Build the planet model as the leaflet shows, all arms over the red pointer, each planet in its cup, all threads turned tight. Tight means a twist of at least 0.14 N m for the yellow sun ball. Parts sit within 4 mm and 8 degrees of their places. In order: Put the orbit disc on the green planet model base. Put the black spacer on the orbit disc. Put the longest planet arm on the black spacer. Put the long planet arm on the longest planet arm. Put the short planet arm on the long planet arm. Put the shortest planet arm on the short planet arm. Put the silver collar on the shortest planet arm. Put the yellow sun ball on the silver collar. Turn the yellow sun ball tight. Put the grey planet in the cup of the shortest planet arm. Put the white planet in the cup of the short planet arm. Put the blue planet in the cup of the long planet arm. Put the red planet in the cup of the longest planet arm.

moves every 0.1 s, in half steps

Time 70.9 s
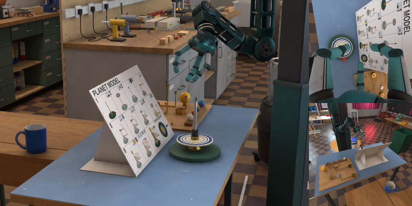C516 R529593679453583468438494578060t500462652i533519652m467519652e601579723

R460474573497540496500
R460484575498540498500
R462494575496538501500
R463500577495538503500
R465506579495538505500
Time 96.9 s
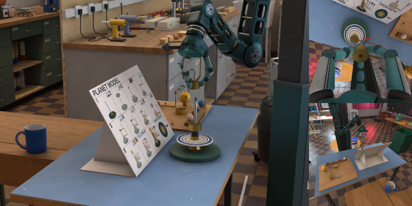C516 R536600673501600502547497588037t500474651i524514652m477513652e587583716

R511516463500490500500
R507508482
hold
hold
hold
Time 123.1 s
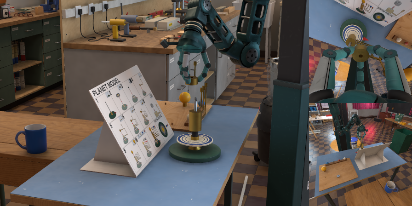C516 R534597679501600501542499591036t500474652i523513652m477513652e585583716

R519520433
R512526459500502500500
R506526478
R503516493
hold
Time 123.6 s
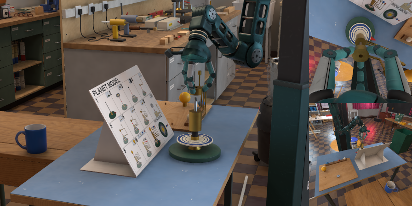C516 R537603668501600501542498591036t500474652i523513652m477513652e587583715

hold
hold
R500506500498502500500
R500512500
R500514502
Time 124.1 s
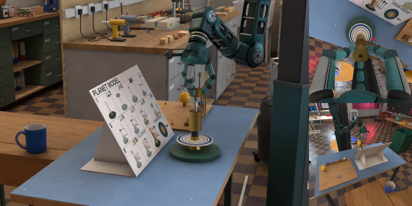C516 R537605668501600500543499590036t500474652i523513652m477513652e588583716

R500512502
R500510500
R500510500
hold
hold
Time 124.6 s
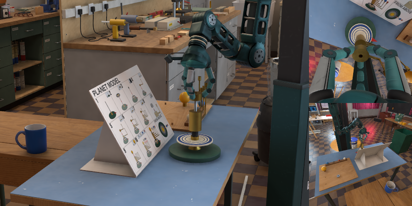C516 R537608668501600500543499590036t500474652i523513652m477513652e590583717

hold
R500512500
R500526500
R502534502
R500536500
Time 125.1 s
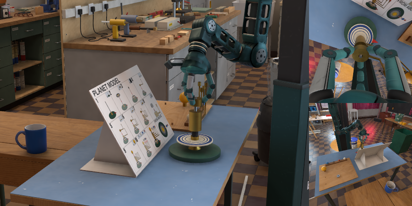C516 R537614668501600500543499590036t500474652i523513652m477513651e592584719

R500530500
R500520500m514491494
R500508500m514491494
Ri485492493m514491494
Rm514490493
Rm514490493
R500500500t500508497i489494495m511493495
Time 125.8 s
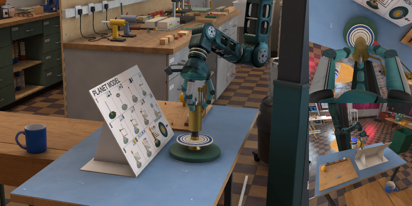C516 R537618668501600500543499590036t500474652i523513652m477513652e594584720

R500502500t500503499i496498499m504497499
R500502500t500499500i501500500m499500500
Ri501501500m499501500
Rt500498500i501501500m499501500
Rt500497500i502501500m498501500
Rt500493500i505503500m495503500
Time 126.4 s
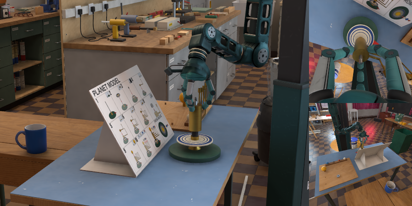C516 R537618668501600500543499590042t500472652i525515652m474515652e594584720

Rt500490500i508505500m491505500
Rm493504500
Rt500495500
R500496500t500502500i497498500m503498500
R500476500
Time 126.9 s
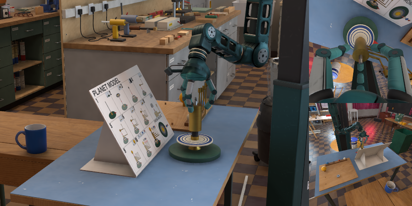C516 R537618668501600500543499590059t500462652i533519652m467519652e594584720

R500454502498498502500t500504500
R495438507494496509500t500504500i498499500m503498500
R489432515489496517500i496498499m504498499
R475438530484498524500t500500501i499499500m501499500
R464450544484498530500t500502500i496498499m504498499
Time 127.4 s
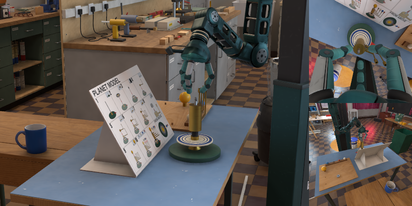C516 R534602671489599492540512591047t500468652i527516652m472516652e594584721

R455462560484502534500t500507498i491495497m509495497
R451474571487506535500t500501500i501501501m499500501
R450486584493508536500t500498501
R451494592499508535500
R456502597504510532500
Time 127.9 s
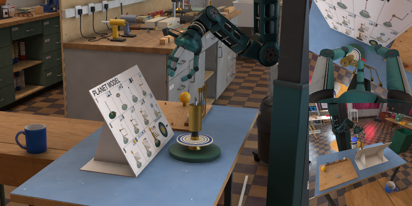C516 R520595691458589483536534587046t500468652i527516653m473516652e607583724

R462510602508512527500
R468516602512512520500
R472518604515510515500
R476524603518510511500
R480528604520510506500
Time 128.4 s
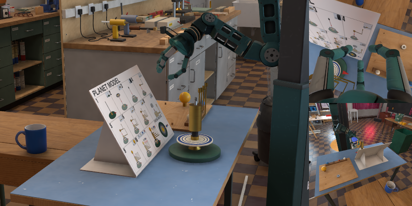C516 R510599719441581497539531587048t500468653i528516653m472516653e610583719

R484532603520510500500
R488534602520510496500
R490540602521508494500
R492544600521508492500
R491548598520506488500
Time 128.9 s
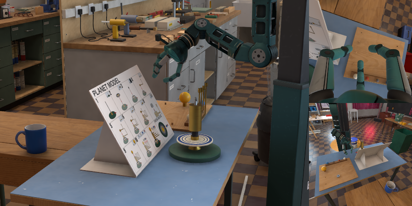C516 R507608745442581514545516588048t500468653i528516653m472516653e601584720

R492554593522504485500
R492560589523502485500
R489564586523500485500
R484570581523496485500
R480574571523494485500
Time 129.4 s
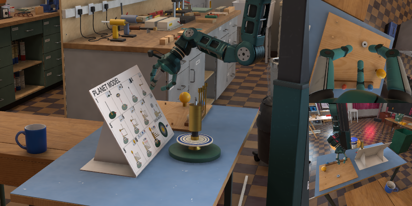C516 R504627773454582533546490588048t500468653i528516653m472516653e590583728

R479572559524494487500
R479564545522492489500
R482550530517492492500
R486534519513494495500
R492518510
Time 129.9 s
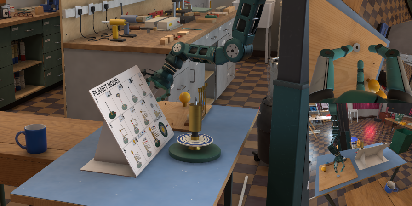C516 R499642785458579545538470587048t500468653i528516653m472516653e581582735

hold
hold
hold
R493516507
R485532515
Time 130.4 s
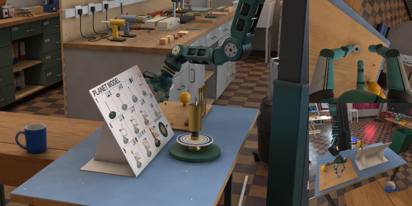C516 R497646786459579546538469587048t500468653i528516653m472516653e580581736

R484534520
R485530517
R488528513
R490522510
R495512507
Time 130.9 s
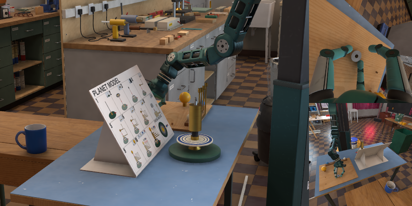C516 R494653790458579546538469587048t500468653i528516653m472516653e573578741

hold
R502502500500500498500
hold
hold
Rt500503500i497498500m503498500
Rt500508500i492496500m508496500
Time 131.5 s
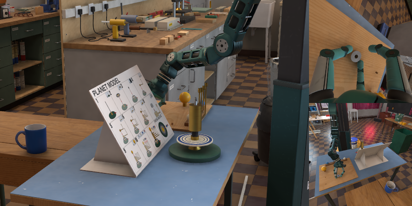C516 R494653790459579546538469587047t500468652i528516653m472516653e573578741

Rt500512500i489494500m511494500
R500502500t500512500i489494500m511494500
Rt500501499i498499498m502499498
Rt500502497i497498497m506496496
Rt500504496i497498496m509495494
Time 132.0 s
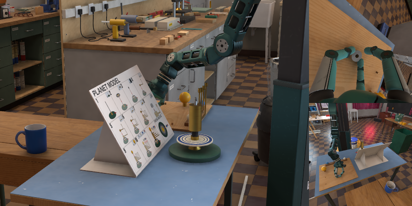C516 R494653790459579546538469587030t500475653i517510651m478513653e573578741

Ri497498498m508495496
Rt500508498i496498499m509495497
Rm508495498
R500498500
R500490500
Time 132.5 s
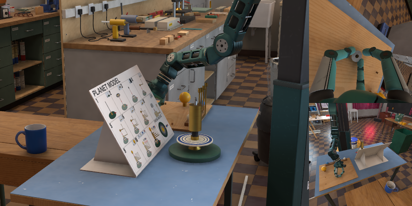C516 R494653790459579546538469587026t500476652i513507649m479512653e573578741

R500480500
R500474500
R500474500
R500474500
R500476500
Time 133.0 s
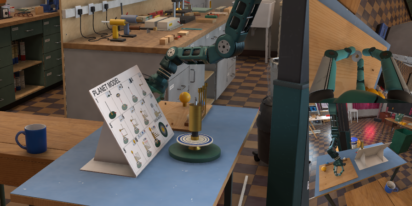C516 R494647790459579546538469587025t500476652i512507649m479512653e574579740

R500484502
hold
hold
hold
R504480489500504500500
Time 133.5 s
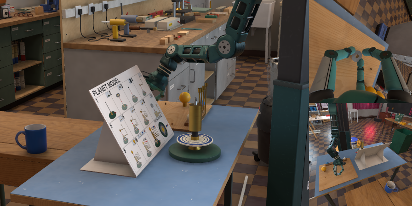C516 R494645790459579546538469587025t500476652i512507649m479512653e575579740

R507460476500506500500
R514446456500506500500
R520438439500506500500
R523438424500506500500
R526442419
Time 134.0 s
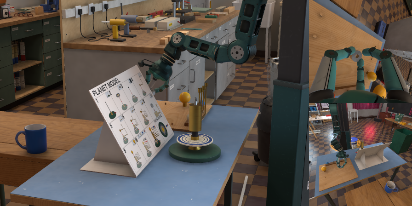C516 R498630777462579548543469585025t500476652i512507649m479512653e584583730

R528446415
R529450412
R529454410500498500500
R531456410500494500500
R530458408500490500500
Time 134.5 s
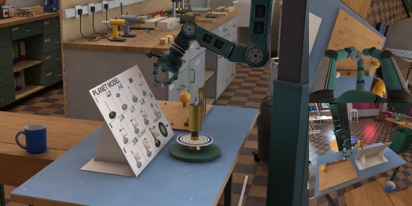C516 R507617753461579547541469586025t500476652i512507649m479512653e597584722

R530460408500488500500
R531462410500486500500m510495496
R532464408500482500500
R532466406498480500500
R532468406498478500500
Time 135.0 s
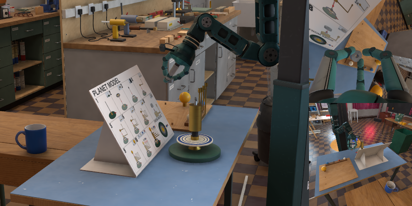C516 R517605725453579540527469591025t500476652i512507649m479512653e607583723

R532470406500474500500
R532472406500470498500
R531474404498468498500
R531476402498466500500
R531480402500464500500
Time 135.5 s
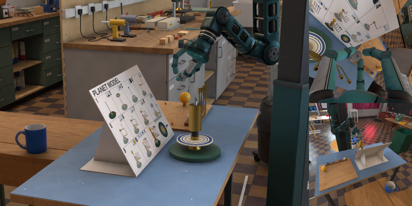C516 R526598698444578526500469595025t500476652i512507649m479512653e607583728

R531486402500464498500
R533492399500464498500
R531500402498464500500
R527512413498468500500
R522522428500474498500
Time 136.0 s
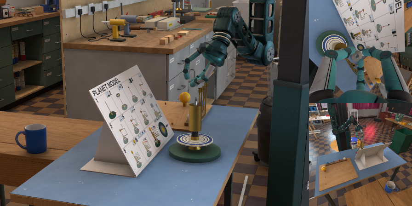C516 R534598673438578508471469590025t500476652i512507649m479512653e601584727

R515528452500482498500
R507528474
R502516489498496500500
R502504498
hold
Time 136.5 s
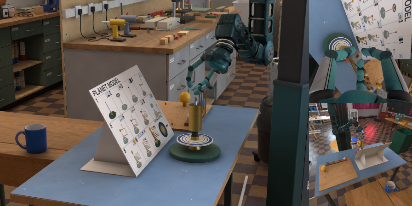C516 R536602668438579504466469589025t500476652i512507649m479512653e600584727

R500500500
hold
R500508500500500498500
R500514500
R498514500
R498514500
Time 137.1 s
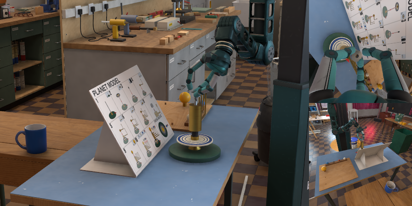C516 R536605668439579503465470589025t500476652i512507649m479512653e601584728

R500512500
R502512500
hold
hold
hold
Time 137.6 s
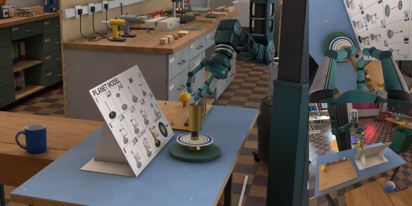C516 R536607668439579503465469589025t500476652i512507649m479512653e602584729

R500510500
R500520500
R502522498
R502518498
hold
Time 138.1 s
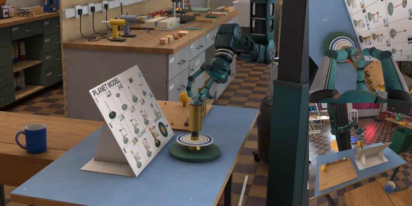C516 R536611668439579503465469589025t500477652i512507649m479512653e603583730

R501506496
hold
hold
R500502498t500504499m508496497
R500504498t500501499m503499499
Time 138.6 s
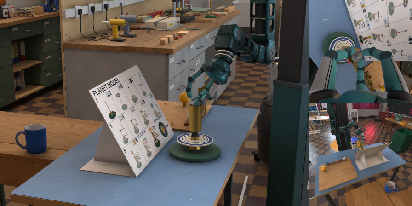C516 R536611668439579503465469589025t500477652i512507649m478512653e603583730

Rt500499500m499500500
Rt500499500i501501500m499501500
Rt500498500i502501500m499501500
R500500500t500497500i503502500m499501500
Rt500494500i508505501m496502500
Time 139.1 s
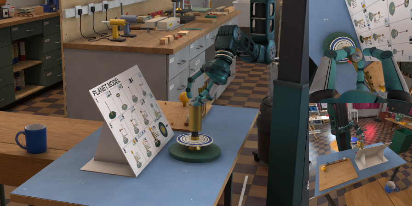C516 R536612668439579503465469589030t500474652i514508649m476514653e603583730

Rt500493500i512507502m493504499
Rt500494500i512507503m492504499
Rm493504499
R500496500t500498500i505503501m497501500
R500478502t500493500i508505500m496502500
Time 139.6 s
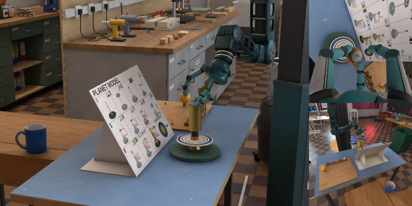C516 R536612668439579503465470589051t500467652i527516652m468518652e603583730

R496454501498500502500t500491500i509505500m495503500
R475436505496504509500
R452430514493508518500
R436440537496512521500
R430454559502516520500
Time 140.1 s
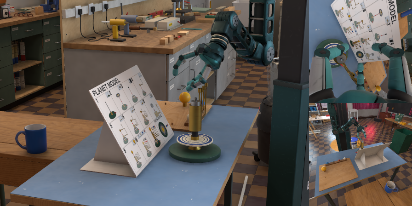C516 R527596672431572504473470591067t500458652i536521652m463521652e600584726

R434468577508520517500
R440478586511520516500
R447484592517518515500
R452488595521516512500
R456490597524514509500
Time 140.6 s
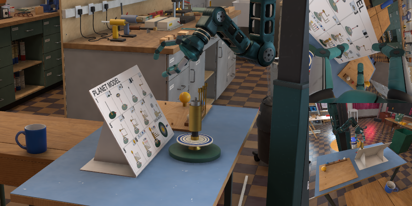C516 R510589696424560523493457590068t500458652i536521652m463521652e601584725

R459492598528514509500
R462492602532510508500
R466494603534506505500
R471494600537504503500
R473494599540500498500
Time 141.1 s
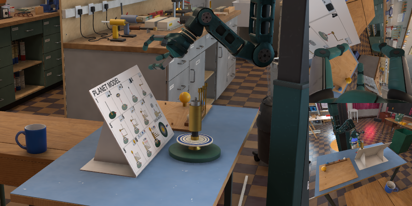C516 R500587724423545545503432573068t500458652i536521652m463521652e599584723

R478496592542496494500
R482500583541494492500
R485502577539492490500
R488502572538492486500
R491506565537490482500
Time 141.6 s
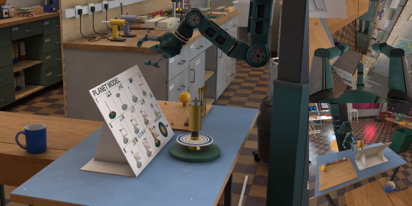C516 R495586747423533554492410543068t500458652i536521652m463521652e595584723

R492508561535488481500
R495510556532486479500
R497514554530484478500
R498518551527484474500
R502518549525484472500
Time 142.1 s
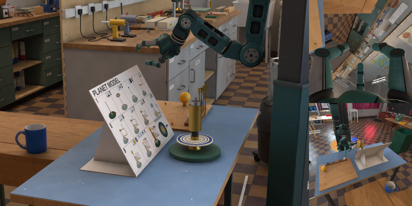C516 R493590762421532552469406512068t500458652i536521652m463521652e591584724

R503522546523484473500
R505526544523484471500
R507526544520484469500
R511528543518482468500
R514532540516482466500
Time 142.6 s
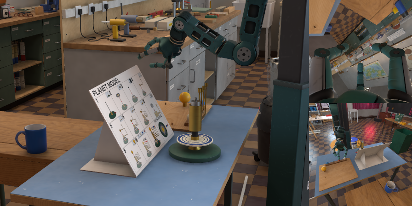C516 R495597774423544547445418486068t500458652i536521652m463521652e587583726

R516534540513484465500
R518536539511484465500
R523536540509482463500
R526538540507482464500
R531538541503484463500
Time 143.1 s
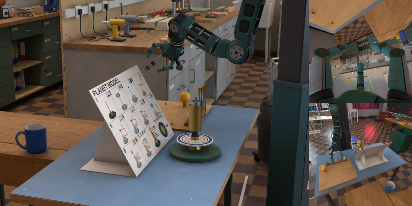C516 R501608785434564540425442467068t500458652i536521652m463521652e582582730

R535538540500486461500
R537538539498486462500
R541540539496486462500
R543540540492486463500
R549540541488490462500
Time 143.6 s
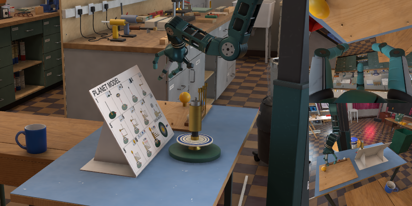C516 R511618795453583531415468458068t500458652i536521652m463521652e576580736

R553538540486492462500
R555538540484494462500
R555536540481496465500
R556534535479498468500
R555532530478498470500
